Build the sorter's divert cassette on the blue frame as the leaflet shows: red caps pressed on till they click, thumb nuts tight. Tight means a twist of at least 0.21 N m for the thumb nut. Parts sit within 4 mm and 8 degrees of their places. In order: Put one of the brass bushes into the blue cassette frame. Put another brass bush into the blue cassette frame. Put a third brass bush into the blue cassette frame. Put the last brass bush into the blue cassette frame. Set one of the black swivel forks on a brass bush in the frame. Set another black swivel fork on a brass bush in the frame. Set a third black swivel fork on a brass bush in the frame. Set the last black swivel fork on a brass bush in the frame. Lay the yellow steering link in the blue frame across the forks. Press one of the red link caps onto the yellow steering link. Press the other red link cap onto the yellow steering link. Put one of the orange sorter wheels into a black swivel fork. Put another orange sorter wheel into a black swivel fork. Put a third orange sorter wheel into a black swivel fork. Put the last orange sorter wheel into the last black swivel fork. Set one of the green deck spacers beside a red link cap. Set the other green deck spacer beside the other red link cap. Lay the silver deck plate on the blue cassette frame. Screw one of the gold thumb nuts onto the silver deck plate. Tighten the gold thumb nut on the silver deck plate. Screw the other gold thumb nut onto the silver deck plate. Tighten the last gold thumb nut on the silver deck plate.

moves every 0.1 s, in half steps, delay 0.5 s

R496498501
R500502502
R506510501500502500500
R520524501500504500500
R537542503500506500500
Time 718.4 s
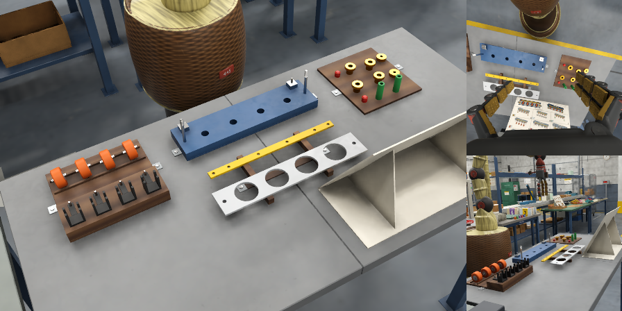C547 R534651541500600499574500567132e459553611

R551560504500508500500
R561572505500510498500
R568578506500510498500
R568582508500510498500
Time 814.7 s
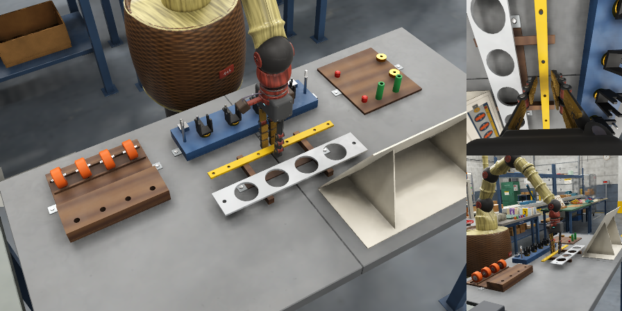C547 R514733480500600499453501588030e483589548

R500492502498500500490
R499482504
R496464511
R487446524
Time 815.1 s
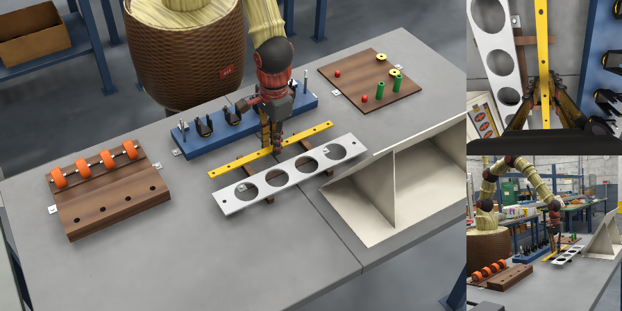C547 R514733480500600499453501588019e483589548

R478436544
R469434563
R461436577
R456436584
R455440588
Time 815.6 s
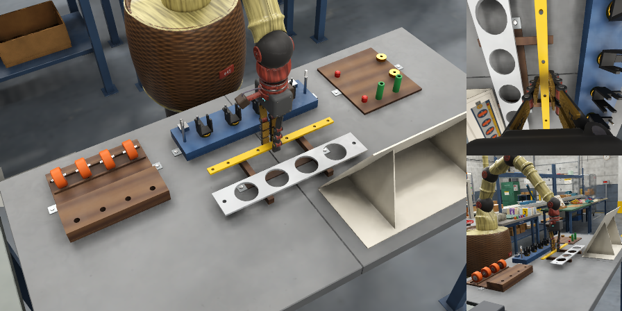C547 R513728482500600498453501588019e482584552

R455450590
R455468588
R458488581
R465512566
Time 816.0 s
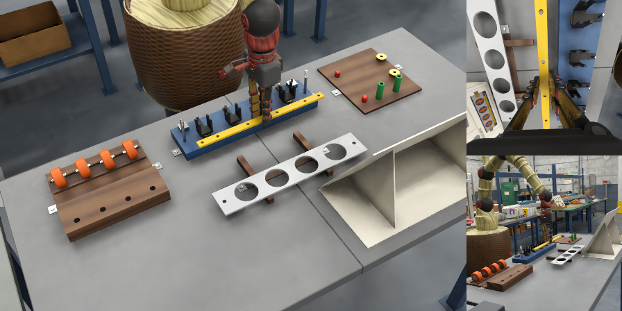C547 R506715496500600497453502588019e474572567

R475538546
R484554527
R492556513
R497542505
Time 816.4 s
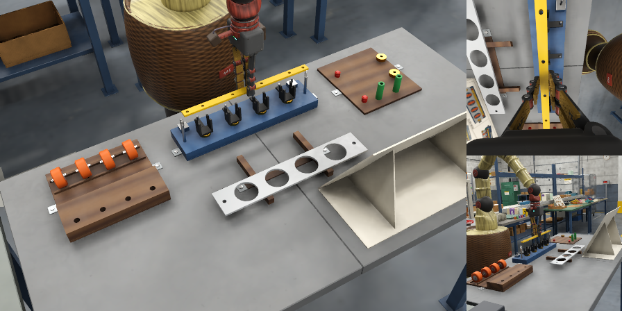C547 R498708512500600497453502588019e469566580

R498526502500500500500
R498510502
R498502502
hold
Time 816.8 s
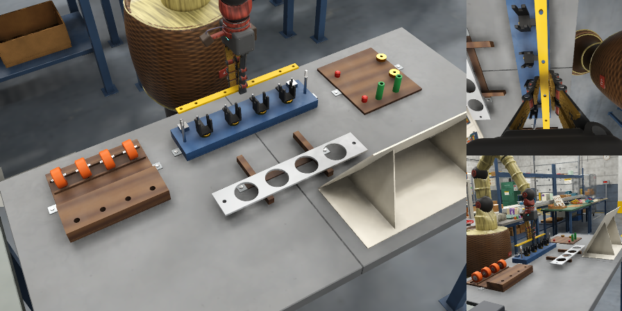C547 R493718520500600499453501588019e468567581

hold
hold
hold
R498502502
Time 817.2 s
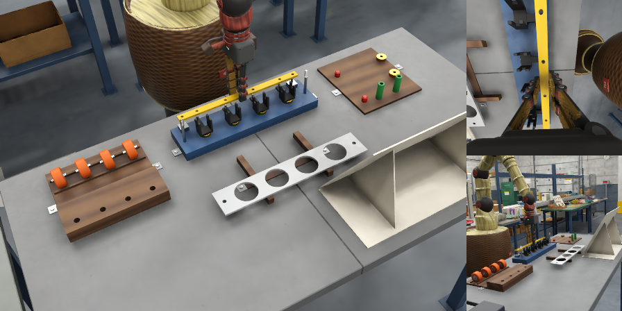C547 R493722520500600499453501588019e469569578

R498506502
R498508500
R498506500
R498504502
R498500502
hold
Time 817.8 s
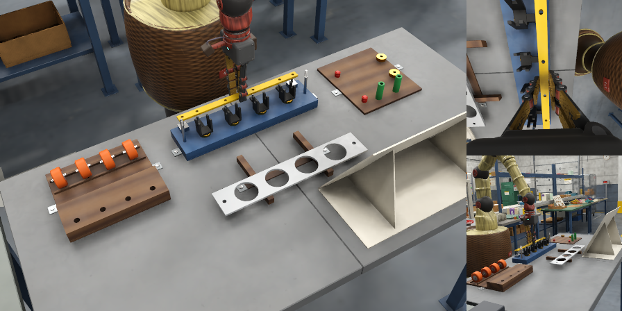C547 R493723520500600499453501588019e469569578

hold
R498504502
R498512502
R498516502
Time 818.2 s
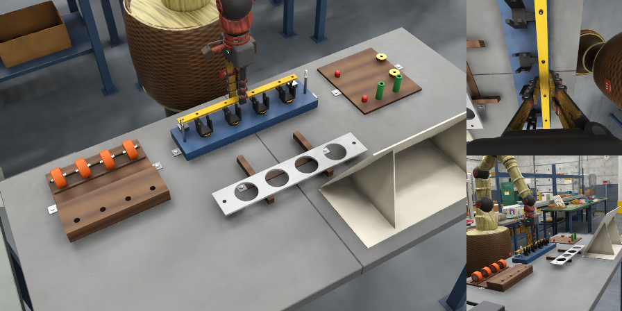C547 R493725520500600499453501588019e470570576

R500512500
R498506502
R498500502
hold
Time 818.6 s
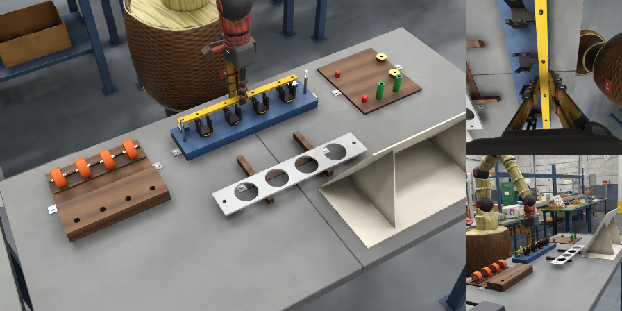C547 R493726520500600499453501588019e470571575

hold
hold
hold
R498498502500500500510
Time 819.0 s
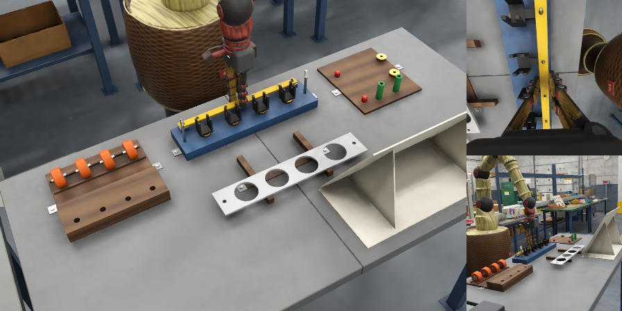C547 R493728520500600499453501588019e471572574

R498498502500500500509
hold
hold
hold
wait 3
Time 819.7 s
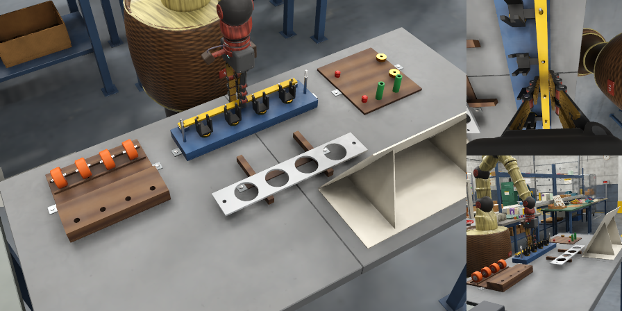C547 R493728520500600499453501588019e471572574

R500492500
R500482502
R498462502
R498442502
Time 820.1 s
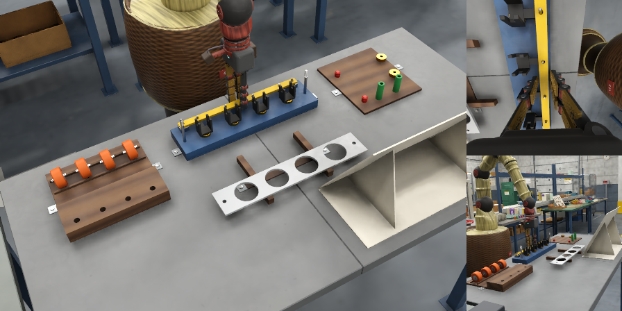C547 R493728520500600499453501588028e471572574

R505434505500504500500
R520438511500512500500
R539454520500524500500
R559472528500536500500
R577486539502548500500
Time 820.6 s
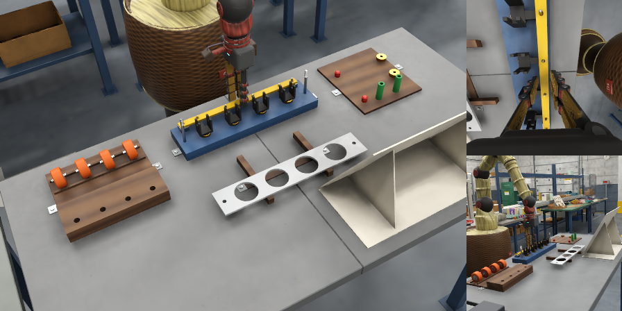C547 R493724520500600499453501588028e469568578

R592490547502558498500
R601488551500564498500
R601488553500566498500
R603490551502568498500
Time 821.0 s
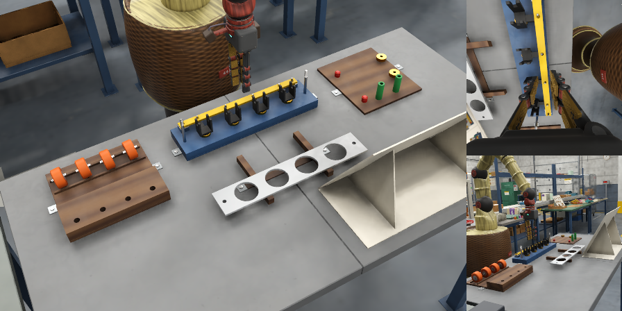C547 R499713523500600498463501593028e469564586

R603496551502568498500
R603506549502566498500
R601518550502564498500
R596532548501562496500
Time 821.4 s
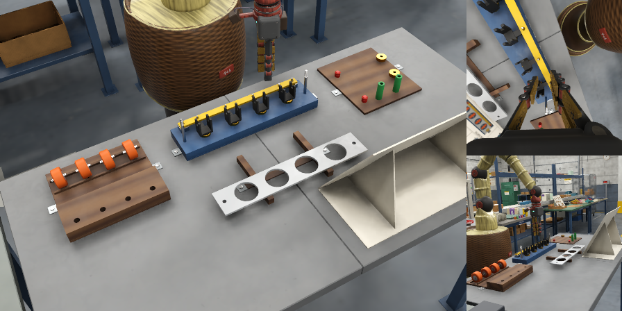C547 R518711532499600498503502600028e475564589

R592542547501560496500
R582546544501556496500
R572542538502548498500
R557538530500538498500
